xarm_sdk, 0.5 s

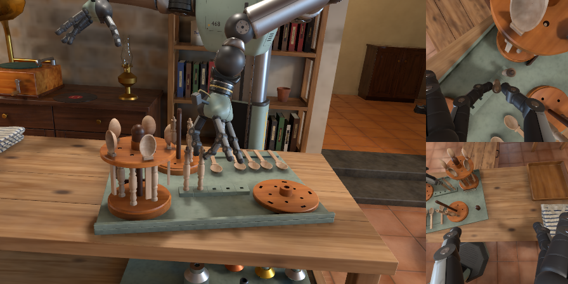R 522 -302 355, 52 25 -81, 42 -91 -1, 126, tips 0 -76 145, 23 103 129, 0 74 147, -23 103 129. L 667 157 132, 37 -10 -92, -31 -95 -2, 12, tips 0 15 146, 23 -102 129, 0 -15 148, -23 -101 130. Base. Camera 1376 484 451, -86 -36 -35, -41 91 6
right.set_servo_cartesian([522.2, -301.5, 354.8, -179.1, -35.4, 24.1])
right.set_gripper_position(850)
right.move_thumb(0.0, -75.5, 145.0)
right.move_index(23.0, 102.5, 129.2)
right.move_middle(0.0, 73.6, 146.7)
right.move_ring(-23.0, 102.5, 129.2)
left.set_servo_cartesian([667.1, 157.3, 132.4, -178.6, -22.5, -18.4])
left.set_gripper_position(83)
left.move_thumb(0.0, 15.4, 145.8)
left.move_index(23.0, -102.3, 129.5)
left.move_middle(0.0, -14.7, 147.8)
left.move_ring(-23.0, -101.3, 130.4)
base.move(0.0, 0.0, 0.0)

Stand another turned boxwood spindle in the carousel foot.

right.set_servo_cartesian([522.4, -301.5, 354.7, -179.1, -35.4, 24.1])
right.move_thumb(0.0, -75.3, 145.1)
right.move_index(23.0, 102.2, 129.4)
right.move_ring(-23.0, 102.2, 129.4)
left.set_servo_cartesian([667.3, 157.3, 146.1, -178.6, -22.5, -18.4])
left.set_gripper_position(0)
left.move_thumb(0.0, 6.9, 141.8)
left.move_index(23.0, -93.6, 137.1)
left.move_middle(0.0, 0.1, 140.9)
left.move_ring(-23.0, -92.7, 137.9)
